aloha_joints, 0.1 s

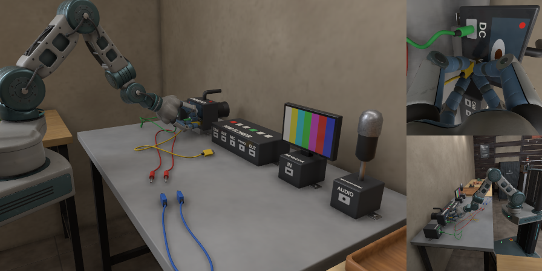R joints -54 65 37 118 14 -36 58, 696 -47 66, 81 -37 -46, 2 -77 64, 13, tips 0 -24 157, 11 0 151, 0 9 151, -24 0 157. Torso joints 531. Base. Camera -237 -788 391, 76 57 -31, 60 -80 0
[-0.941, 1.141, 0.647, 2.063, 0.253, -0.630, 1.018, 0.08, 0.000, -0.024, 0.157, 0.011, 0.000, 0.151, 0.000, 0.009, 0.151, -0.024, 0.000, 0.157, 0.531, 0.000, 0.000, 0.000]

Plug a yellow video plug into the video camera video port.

[-0.943, 1.142, 0.646, 2.065, 0.254, -0.630, 1.020, 0.10, 0.000, -0.026, 0.157, 0.013, 0.000, 0.151, 0.000, 0.011, 0.151, -0.026, 0.000, 0.157, 0.531, 0.000, 0.000, 0.000]
